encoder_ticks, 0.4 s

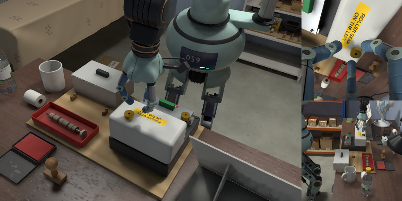R joints 8 31 93 -2 50 9, 506 -86 202, -4 -4 -100, 96 -26 -2, 37, tips 0 -26 147, 23 13 147, -23 13 147. Torso joints 273. Base. Camera 997 74 648, -73 -20 -65, -30 95 5
2139,2400,3108,2022,2615,2148,37,0,-26,147,23,13,147,-23,13,147,273,0,0,2048

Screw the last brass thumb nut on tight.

2162,2437,3033,2020,2664,1801,37,0,-27,147,23,13,147,-23,12,147,273,0,0,2048
